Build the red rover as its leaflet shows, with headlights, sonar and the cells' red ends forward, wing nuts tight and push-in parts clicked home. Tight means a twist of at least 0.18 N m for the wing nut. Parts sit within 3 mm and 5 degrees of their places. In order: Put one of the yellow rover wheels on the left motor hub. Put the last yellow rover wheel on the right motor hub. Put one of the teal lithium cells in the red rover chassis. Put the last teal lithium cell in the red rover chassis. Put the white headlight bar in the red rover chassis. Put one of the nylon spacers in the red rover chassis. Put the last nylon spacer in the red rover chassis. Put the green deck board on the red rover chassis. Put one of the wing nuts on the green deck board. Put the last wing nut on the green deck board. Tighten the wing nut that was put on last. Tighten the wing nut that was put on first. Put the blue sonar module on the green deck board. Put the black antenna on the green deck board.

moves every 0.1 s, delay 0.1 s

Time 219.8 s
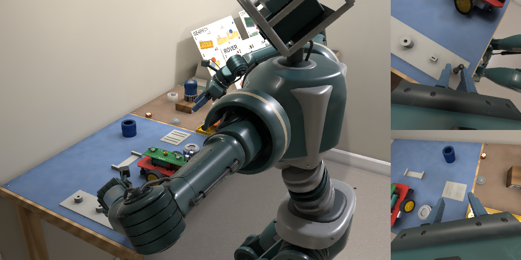C527 R496653590433574506509500600056e602595611 L462677463511581558598501481020e485599370

hold
hold
hold
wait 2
L500489502
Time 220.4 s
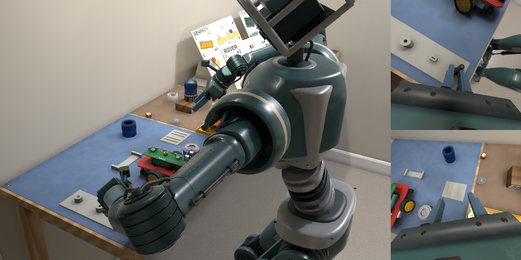C527 R496653590433574506509500600056e602595611 L462677463511581558598501481010e485599370

L501477507
L505469524500501500500
L510468540500502499500
L512471551500502499500
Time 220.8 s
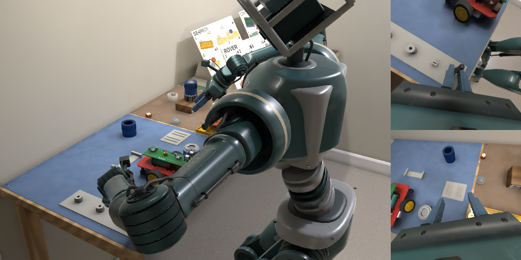C527 R496653590433574506509500600056e602595611 L463670467511581558598501480010e485599371

L513475555
L514478557500502500500e458517542
L514480557e459515548
L513482557500501500500e462513554
